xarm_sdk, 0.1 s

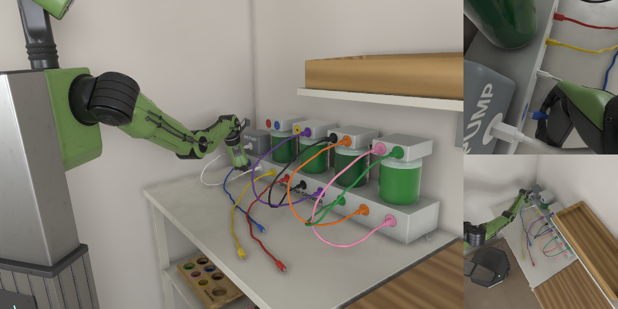R 721 -263 41, 68 24 -69, -53 -49 -69, 1, tips 14 35 106, 19 56 108, 6 46 61, -11 44 55. Base. Camera -625 -701 508, 90 32 -28, 32 -95 -6
arm.set_servo_cartesian([721.1, -263.4, 40.7, -134.9, -12.2, -58.8])
arm.set_gripper_position(12)
arm.move_thumb(14.3, 34.6, 106.5)
arm.move_index(18.6, 56.2, 108.4)
arm.move_middle(6.3, 45.7, 61.4)
arm.move_ring(-10.8, 43.8, 55.1)
base.move(0.0, 0.0, 0.0)

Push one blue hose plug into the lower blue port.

arm.set_servo_cartesian([720.6, -264.6, 40.7, -134.5, -11.9, -61.4])
arm.set_gripper_position(0)
arm.move_thumb(19.3, 48.2, 98.8)
arm.move_index(21.7, 41.6, 99.7)
arm.move_middle(6.3, 45.3, 61.6)
arm.move_ring(-10.6, 43.0, 54.9)
base.move(-0.2, 0.0, 0.0)
